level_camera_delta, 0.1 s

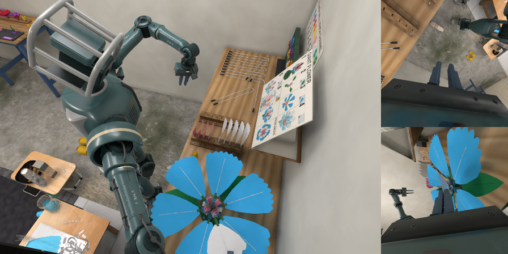R 108 838 70, 16 49 85, 13 85 -52, 2. L -67 779 867, -24 97 8, -96 -22 -19, 17. Base. Camera 1877, -3 81 59, 100 3 0

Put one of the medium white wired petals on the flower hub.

R501502504500499498498 B500500500
